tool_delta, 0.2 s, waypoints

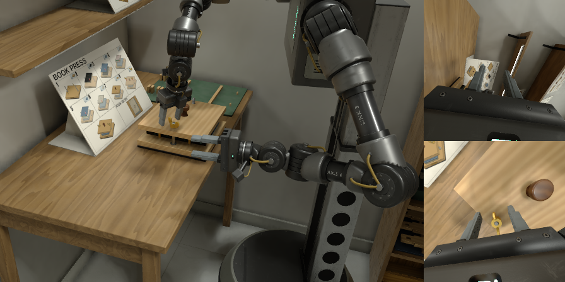R -99 732 1355, -16 97 16, 73 0 68, 58. L -6 656 1064, -97 5 23, -5 -100 -1, 40. Base. Camera 854, 3 51 86, 100 -6 0

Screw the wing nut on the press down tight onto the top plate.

R493497496500491500500 L500500500 B500500500
